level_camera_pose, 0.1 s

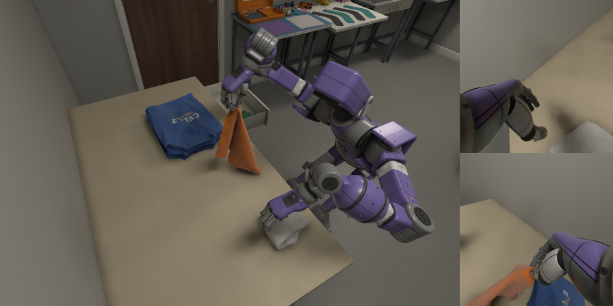R 28 555 746, 1 100 1, -88 1 -48, 1, tips 14 41 123, 21 55 125, 3 57 125, -12 51 122. L 151 750 419, -13 99 -5, 94 14 32, 43, tips 15 -18 124, 21 -76 126, 4 -76 126, -13 -76 122. Base. Camera 1697, 1 73 69, 100 -2 0
R507639437501600501412501452001t500500500i500500500m500500500r500500500 L538687355487599495594514532043t500500500i500500500m500500500r500500500 B500500500

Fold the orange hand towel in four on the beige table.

R507639437501600501412501452000t504517493i498488495m501494498 Lr500501500
